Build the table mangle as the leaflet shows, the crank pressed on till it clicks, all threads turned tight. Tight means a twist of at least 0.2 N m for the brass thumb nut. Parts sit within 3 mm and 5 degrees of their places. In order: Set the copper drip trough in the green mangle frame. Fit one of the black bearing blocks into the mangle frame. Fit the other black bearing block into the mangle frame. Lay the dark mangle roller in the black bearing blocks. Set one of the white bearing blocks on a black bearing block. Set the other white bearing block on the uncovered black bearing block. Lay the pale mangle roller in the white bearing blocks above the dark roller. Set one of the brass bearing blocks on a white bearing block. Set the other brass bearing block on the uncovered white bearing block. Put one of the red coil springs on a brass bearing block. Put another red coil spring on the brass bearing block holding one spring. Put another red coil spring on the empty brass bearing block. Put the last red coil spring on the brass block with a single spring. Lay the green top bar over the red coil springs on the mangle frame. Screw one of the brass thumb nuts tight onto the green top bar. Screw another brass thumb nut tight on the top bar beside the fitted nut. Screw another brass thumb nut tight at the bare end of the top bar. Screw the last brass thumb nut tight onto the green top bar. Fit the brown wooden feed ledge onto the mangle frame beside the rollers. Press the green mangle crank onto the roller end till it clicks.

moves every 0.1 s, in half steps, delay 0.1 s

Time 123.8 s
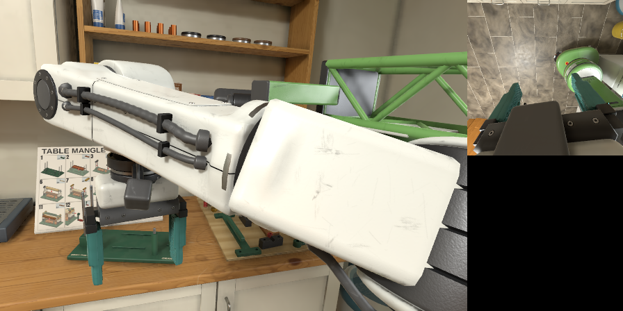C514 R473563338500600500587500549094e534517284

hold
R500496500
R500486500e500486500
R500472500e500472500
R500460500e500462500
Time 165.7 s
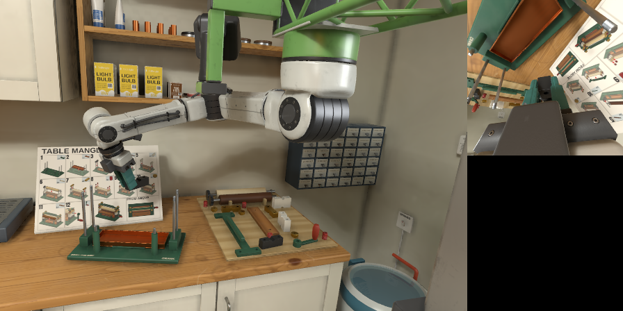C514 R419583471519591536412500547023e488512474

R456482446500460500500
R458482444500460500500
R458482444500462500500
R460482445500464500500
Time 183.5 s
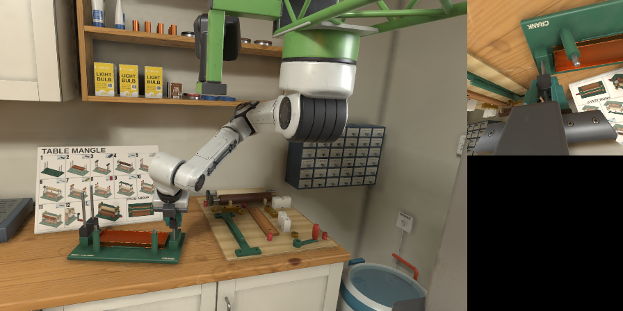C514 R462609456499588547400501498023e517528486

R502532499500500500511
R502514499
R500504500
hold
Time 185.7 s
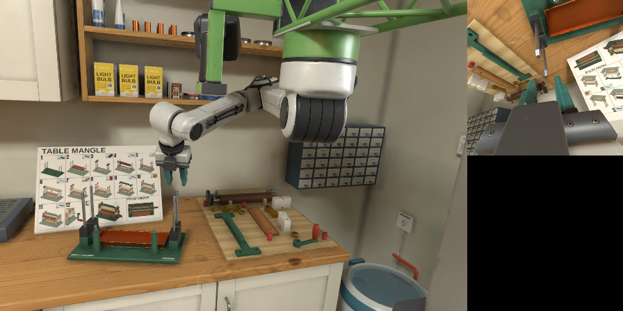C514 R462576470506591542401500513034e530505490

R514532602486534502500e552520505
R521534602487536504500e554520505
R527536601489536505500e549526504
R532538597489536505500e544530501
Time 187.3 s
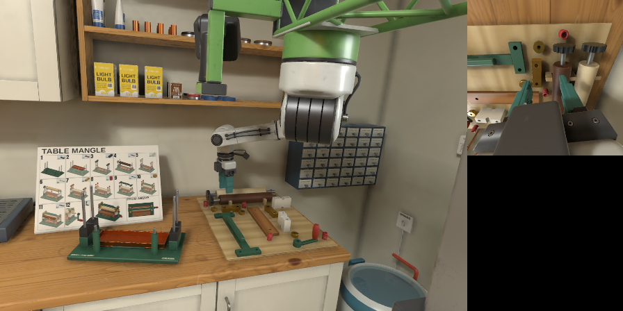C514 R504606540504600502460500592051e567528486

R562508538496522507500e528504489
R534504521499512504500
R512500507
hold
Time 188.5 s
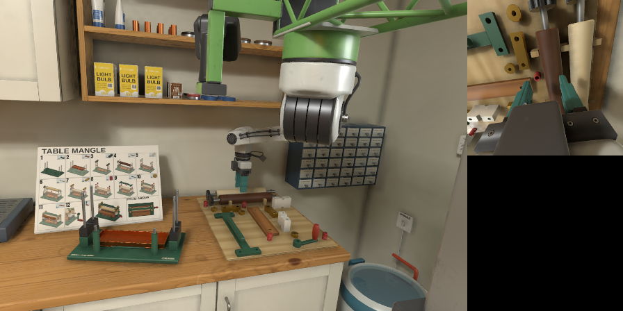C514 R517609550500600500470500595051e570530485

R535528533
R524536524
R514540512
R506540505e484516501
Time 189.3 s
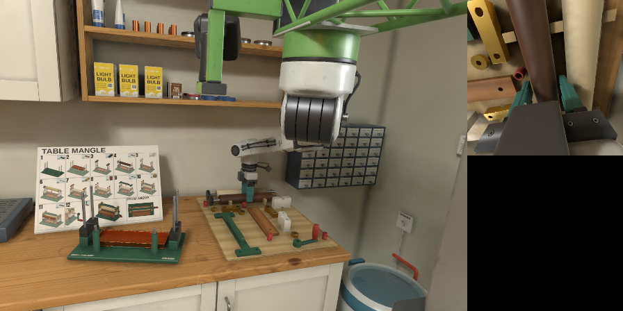C514 R523623556500600500470500595051e564537485

hold
hold
R500498500500500500480
hold
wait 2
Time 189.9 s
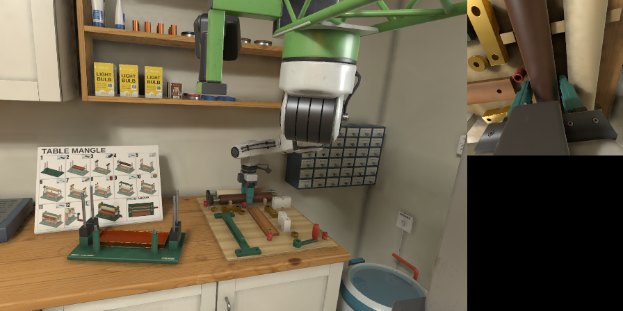C514 R523623556500600500470500595051e564537485

hold
hold
hold
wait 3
R500488500
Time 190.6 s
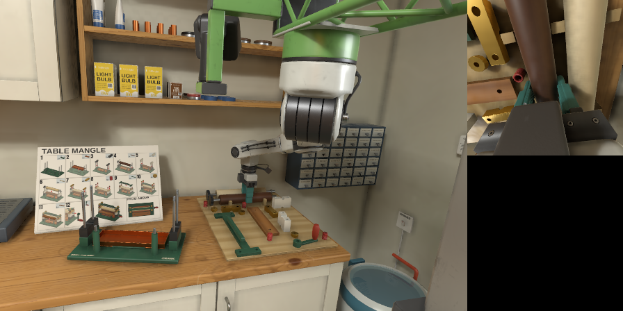C514 R523623556500600500470500595043e564537485

R500474500
R498446499
R492430494
R479424479500502500500e528460502
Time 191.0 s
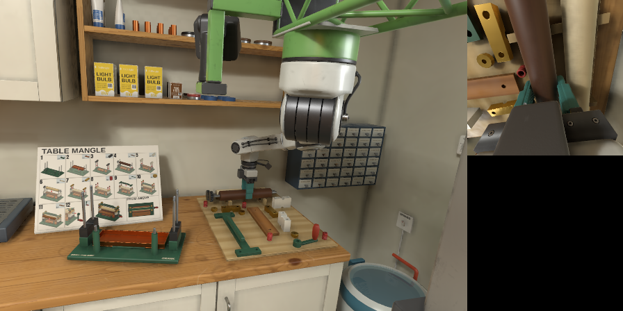C514 R522615555500600500470500595043e567533485

R463436461500504500500e527462500
R445458442498504501500e518476499
R432480429498506501500e506490500
R422492423501506502500e500502500
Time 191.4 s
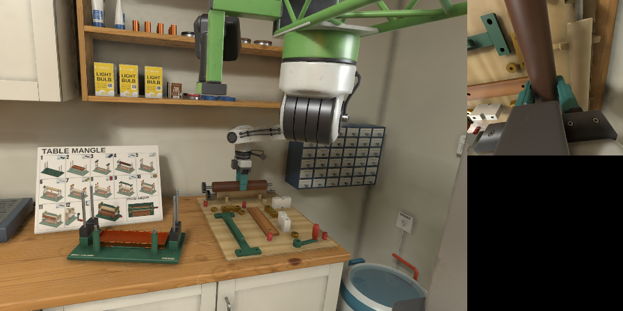C514 R511606544501600500473500596043e571528485

R419496420501506502500e490504503
R420496418498506501500e483504505
R420492418498506501500e475502508
R421488420498506501500e473504506
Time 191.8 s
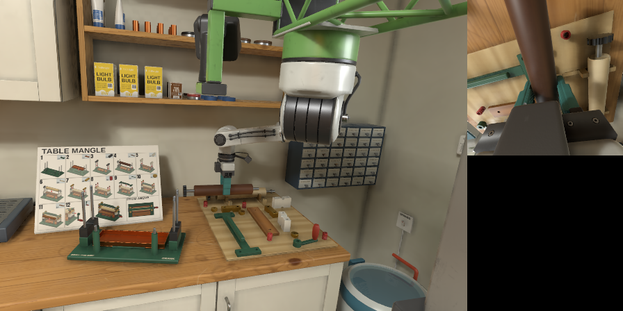C514 R494606527501600500478500598043e568529486

R421480420501506502500e469504507
R424472421501506502500e463500509
R424462423498506501500e457492511
R425454427498506501500e454484512
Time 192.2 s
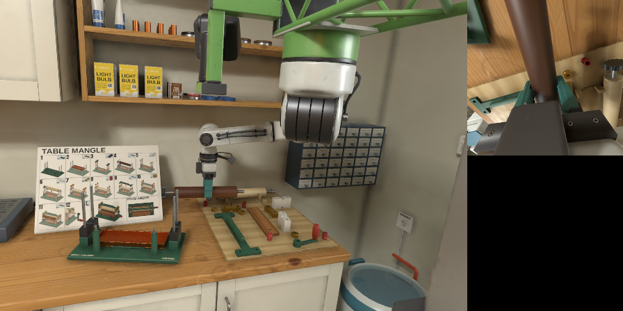C514 R478601510501600500483500599043e559529488

R430448427501506502500e454478512
R432442429501506502500e451474511
R431438431498504501500e442476509
R430438429498504501500e435476507
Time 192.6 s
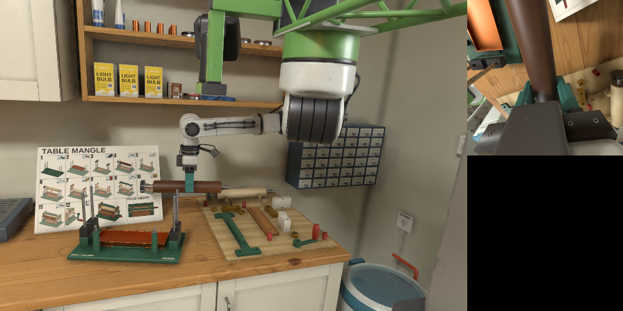C514 R463590495501600500487500599043e548524490

R430442429500506500500e437476505
R430446427501506502500e427476501
R428452428501506502500e426480497
R427460426498506501500e420482493
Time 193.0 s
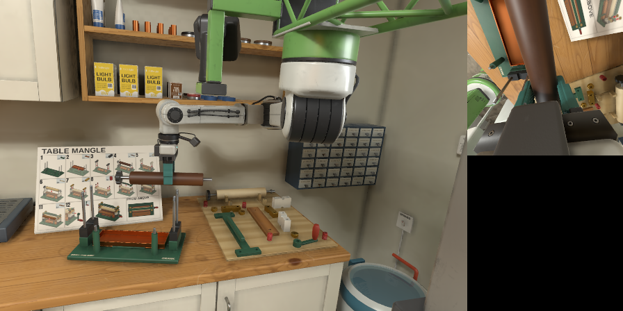C514 R448579480500600500492500600043e533519490

R427464426498506501500e419482489
R431468431501504502500e423482486
R441476438501504502500e430486484
R456502453
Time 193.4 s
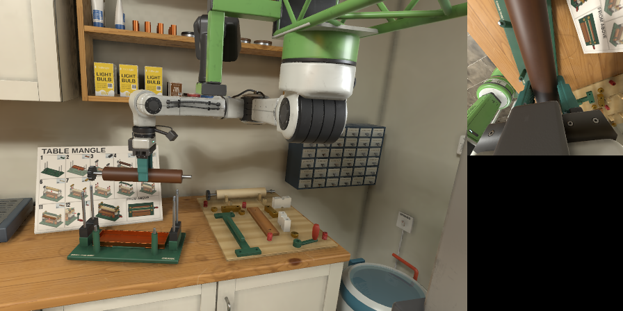C514 R433573465501600500496500600043e516516488

R470530471
R485566486500502500500
R496592495
R499604498e501558491
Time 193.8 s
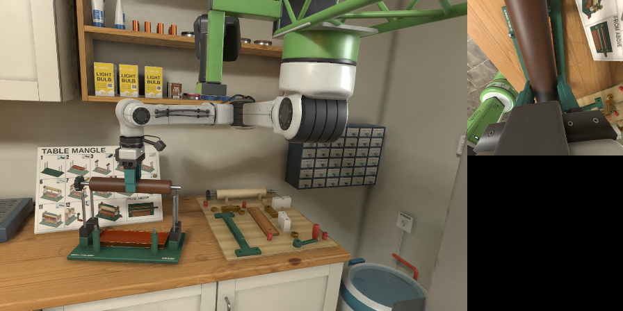C514 R429587461501600500498500600043e511524485

R502602499e503554491
R502588499e501548489
R502570499e499540490
R500538500e503520495
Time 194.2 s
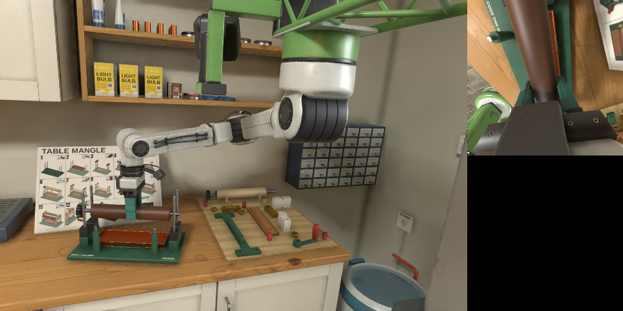C514 R429606461501600500498500600043e511535483

Re502506499
hold
hold
hold
hold
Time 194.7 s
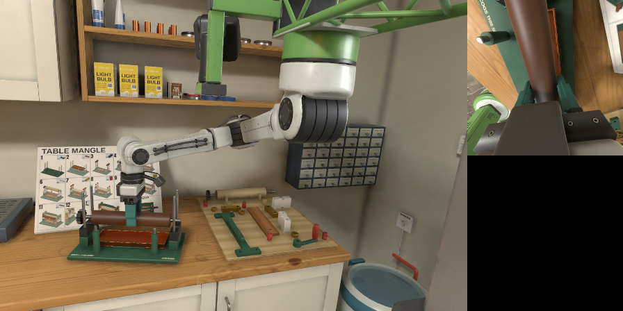C514 R429608461501600500498500600043e511536483

R500498500
R500502500499500502500
R500506500
R502510499501498502500
R502512499
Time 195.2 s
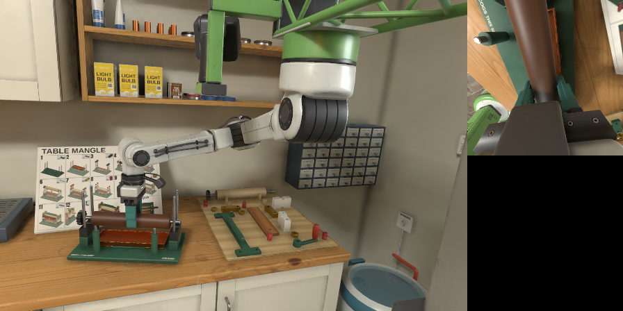C514 R429610461500600500497500600043e511537482

R502512499501500502500
R500510500
R499512498500500500510
R499506498
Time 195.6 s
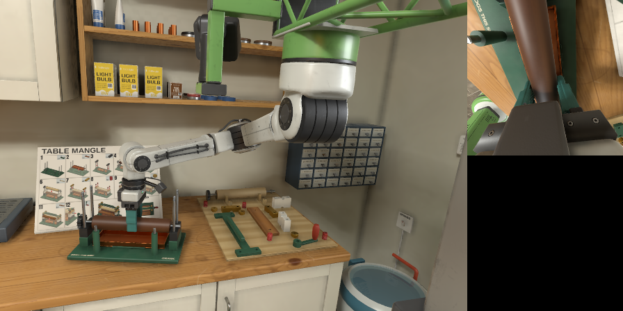C514 R429614461499600500497500600043e512539482

hold
hold
hold
hold
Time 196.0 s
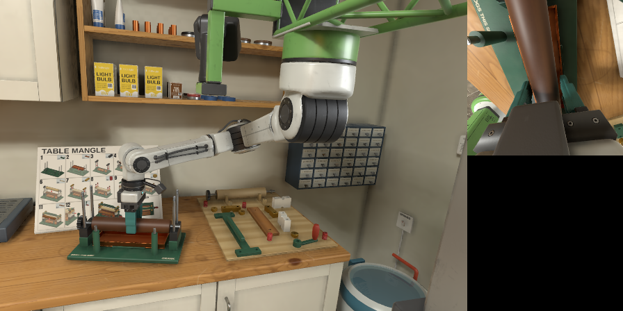C514 R429614461499600500497500600053e511539482

R500500500
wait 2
R500488500
R500474500e500480506
R502450501e504466511
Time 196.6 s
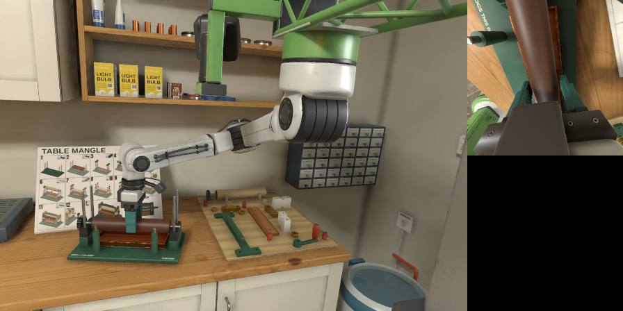C514 R429611461499600500497500600053e512538482

R507428502e509460514
R518414505e522454518
R535410510e536450522
R554414519e556452525
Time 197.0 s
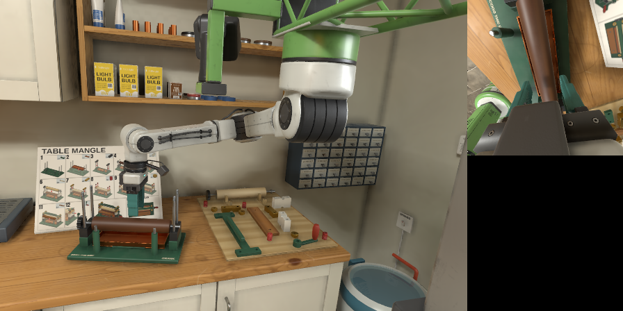C514 R433595462499600500497500600053e516528486

R570422525500498500500e572458524
R582436529e584464520
R591450531499498498500e591466516
R598466533499496498500
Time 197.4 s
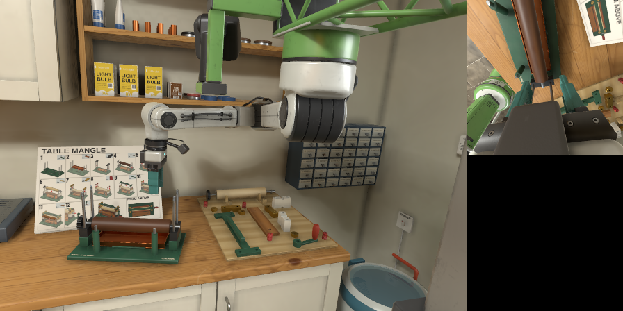C514 R450580468499600500496500600053e533520490

R603482535499496498540
R605496537499498498540
R605508535500498500540
R603520535500498500537e609506479
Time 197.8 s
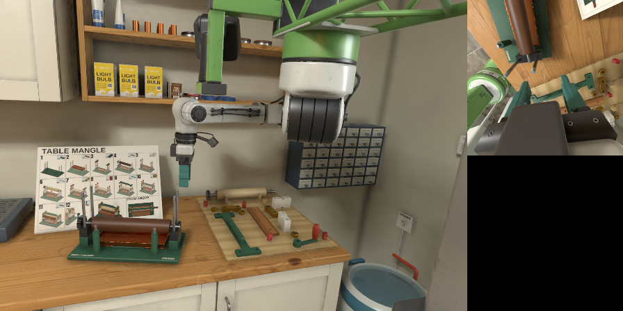C514 R472579476499600500493500600066e557520490

R603528535499498498500e607504474
R603532535499498498500e605510466
R600534534500498500500e600514459
R600536534500498500500e597510454
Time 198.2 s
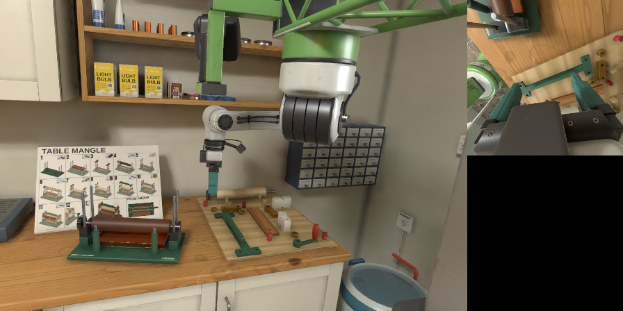C514 R494586483499600500492500600094e580522482

R600536534500496500500
R601536536
R603534535
R602536534499498498500
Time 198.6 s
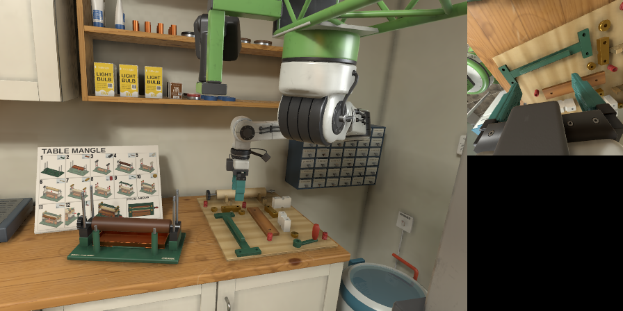C514 R515593491499600500490500599094e599524471

R600536534e565496445
R600534534502498499500
R601534536502498499500
R598534535500496500500
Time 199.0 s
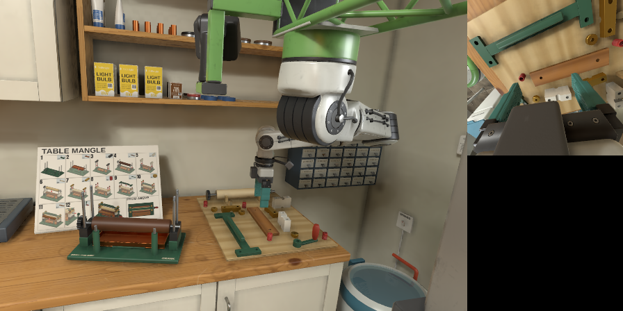C514 R537601498499600500488500599094e612524458

R593532532
R583528527
R567522521e518496476
R538514514
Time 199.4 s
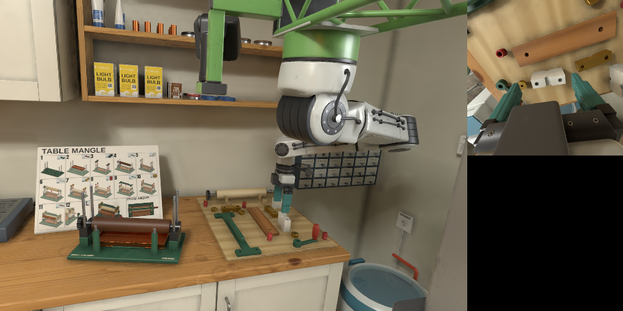C514 R554608504499600499487500599094e618525450

hold
hold
hold
R500498500500498500500
hold
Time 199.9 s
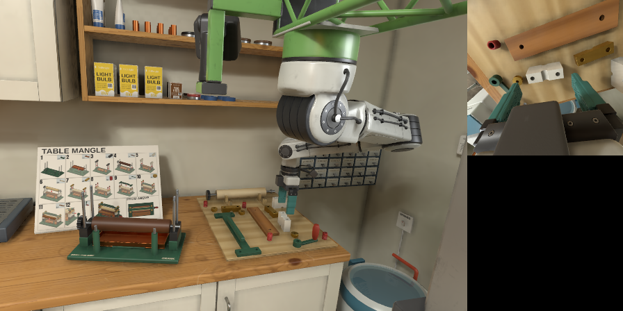C514 R556608505499600500486500599094e618524450

R500502500
R500506500
R498510499501500498500
R498516499
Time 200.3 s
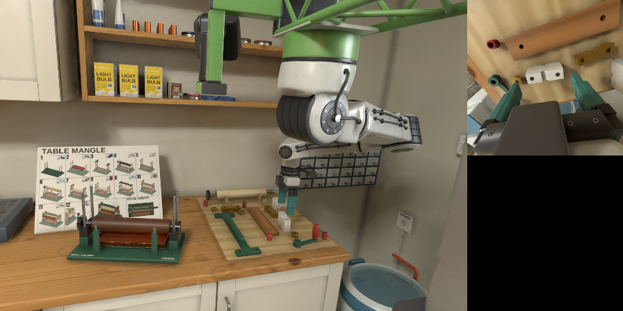C514 R556609505500600500486500599094e618525450

R499524498
R500528500
R500528500
R500528500
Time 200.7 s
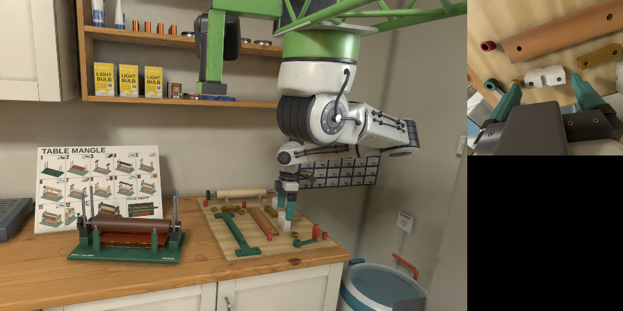C514 R556614505500600500486500599094e617528450

R499524498
R499518498
R500510500
hold
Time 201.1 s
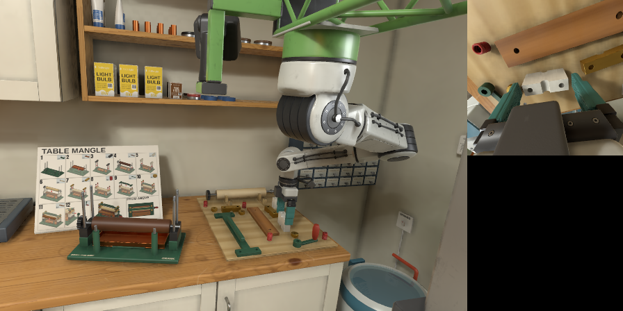C514 R556619505500600500486500599094e616531450

hold
R500498500500500500475
hold
hold
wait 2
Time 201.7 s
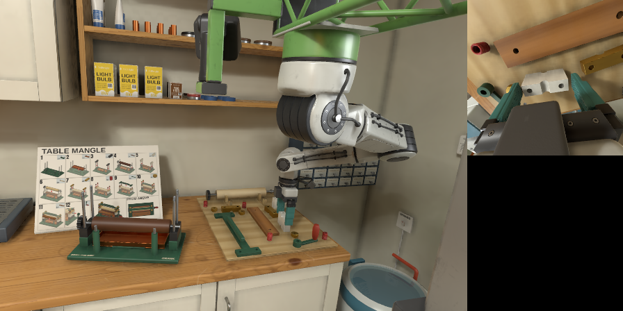C514 R556619505500600500486500599083e616532450

hold
hold
hold
R500488500
R499474498
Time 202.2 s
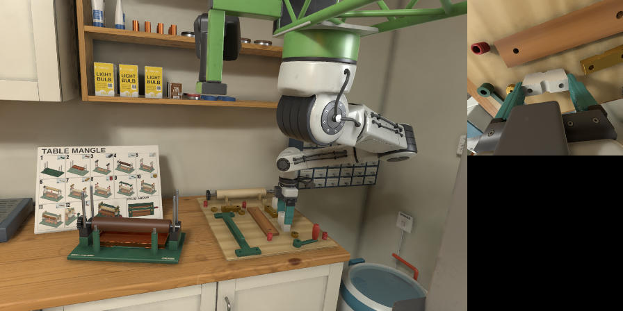C514 R556619505500600500486500599079e616531450

R493454496
R480438496
R457432490e494460521
R437434484
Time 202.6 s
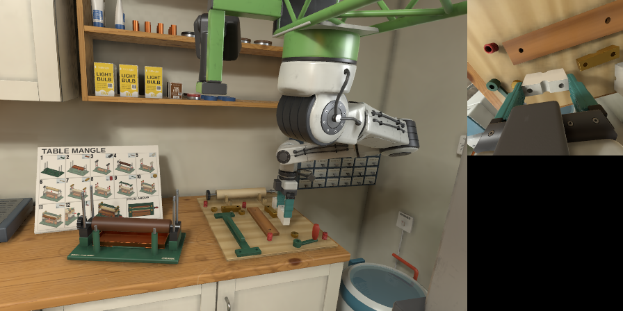C514 R553608504500600500486500599079e616525452

R418442479500502500500
R406450474
R400454474500502500500
R398454475e441482562
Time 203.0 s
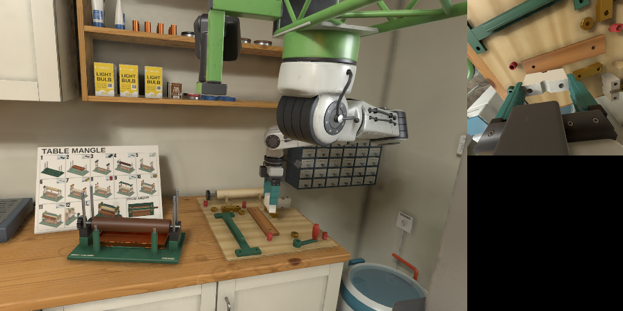C514 R535597499500600500487500599079e609522462

R398454475500502500500
R400454474
R399454472498502501500
R400454474
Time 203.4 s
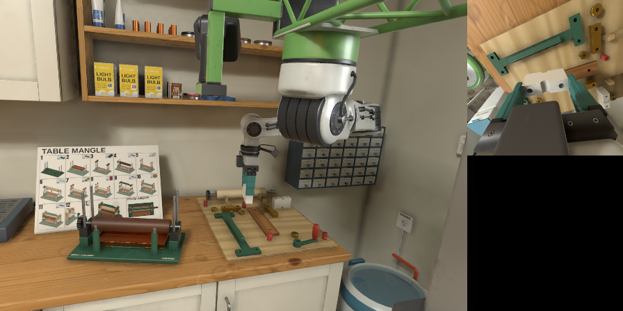C514 R514587494501600500488500599079e594518475

R400454474500502500500e413480552
R400454474e408476547
R400454474501502502500e406476541
R398456475e402478536
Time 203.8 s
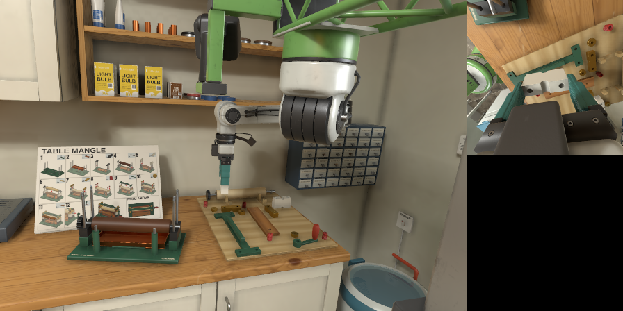C514 R492577488501600500490500599079e575513485

R398460473500502500500
R396464473500502500500
R395480471500502500500e393490518
R395492471501502502500e390492511
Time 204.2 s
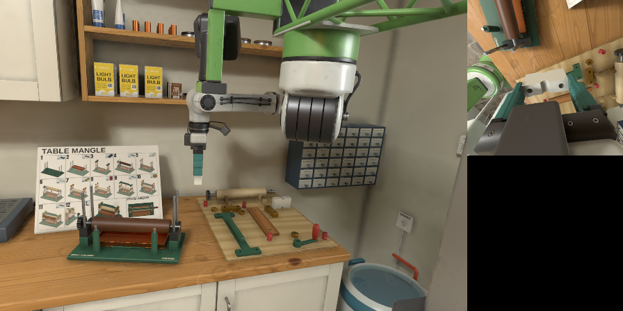C514 R470570483501600500491500600079e552510491

R398510473501502502500e397504504
R400528474e399516499
R404544475500502500500
R409550476
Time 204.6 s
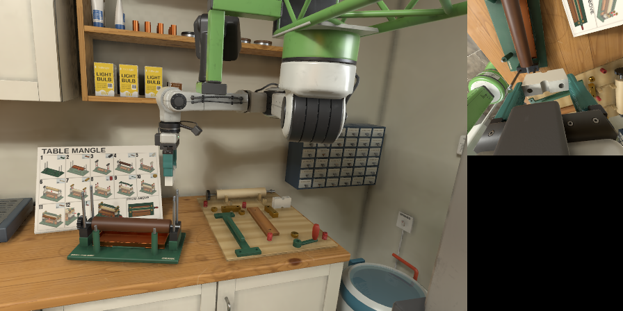C514 R448573477501600500493500600079e530513491

R409546477501502502500
R408532478501502502500e413522476
R407508476501502502500e412502472
R404482475501502502500e406488466
